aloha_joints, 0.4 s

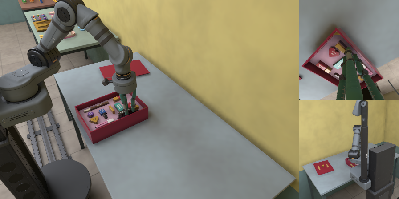R joints -29 79 36 101 -7 49 -69, 462 -206 88, 6 3 -100, 5 -100 -3, 27. Torso joints 720. Base. Camera 154 -899 755, 41 66 -63, 85 -52 0
[-0.510, 1.377, 0.630, 1.763, -0.124, 0.855, -1.212, 0.21, 0.720, 0.000, 0.000, 0.000]

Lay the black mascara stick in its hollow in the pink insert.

[-0.517, 1.387, 0.651, 1.769, -0.108, 0.815, -1.207, 0.17, 0.720, 0.000, 0.000, 0.000]
